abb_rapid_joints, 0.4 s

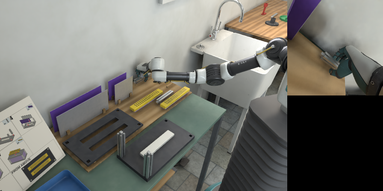R joints 29 38 53 -14 -63 50, 461 -697 895, -13 -30 -94, 45 -87 21, 38, tips 15 20 124, 21 74 125, 4 74 126, -13 74 121, -27 76 109. Torso joints 380. Base. Camera 905 555 1742, -28 -75 -60, -95 32 4
MoveAbsJ [29.2,37.8,53.4,-14.3,-62.9,50.5], vmax, fine, tool0;
g_MoveTo 38.4;
Set_thumb [15.1,20.3,124.4];
Set_index [21.3,73.7,125.4];
Set_middle [4.2,73.9,125.8];
Set_ring [-12.5,73.6,121.3];
Set_little [-27.2,75.7,109.2];
Set_torso [379.6];
Set_base [0.0,0.0,0.0];

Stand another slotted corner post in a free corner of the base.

MoveAbsJ [36.1,38.3,47.9,-6.4,-68.0,40.8], vmax, fine, tool0;
g_MoveTo 38.1;
Set_thumb [15.2,20.1,124.4];
Set_index [21.2,73.4,125.4];
Set_middle [4.2,73.0,124.8];
Set_ring [-12.5,73.2,121.2];
Set_little [-27.1,75.7,109.2];
Set_base [0.1,0.1,0.0];
